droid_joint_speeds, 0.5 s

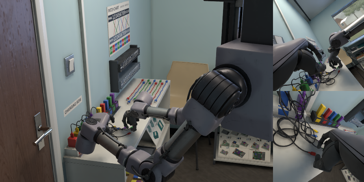R joints 39 -12 48 -30 -53 35, 697 -186 21, 3 0 -100, 94 -34 3, 9, tips 15 29 108, 22 63 109, 5 43 74, -11 40 66, -27 38 60. L joints 27 2 80 85 -67 -68, 617 35 154, 29 -75 -59, -29 52 -80, 7, tips 21 -28 124, 22 -66 125, 5 -34 76, -11 -33 67, -26 -33 61. Torso joints 457. Base. Camera -320 974 785, 60 -72 -34, -77 -63 -3

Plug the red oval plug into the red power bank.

[0.03, 0.02, -0.20, -0.01, 0.15, 0.04, 0.90, 0.000, 0.000, 0.000, 0.000, 0.000, 0.000, 0.000, 0.000, 0.000, 0.000, 0.000, 0.000, 0.000, 0.000, 0.000, 0.00, 0.00, 0.00, 0.00, 0.00, -0.02, 0.93, 0.000, 0.000, 0.000, 0.000, 0.000, 0.000, 0.000, 0.000, 0.000, 0.000, 0.000, 0.000, 0.000, 0.000, 0.000, 0.000, 0.000, 0.000, 0.000]
